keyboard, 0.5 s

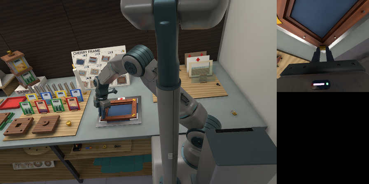R -313 718 692, -21 95 -21, 70 -1 -72, 19. Base. Camera 768, -8 63 77, 99 13 0

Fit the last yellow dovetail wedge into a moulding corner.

> f5 x19
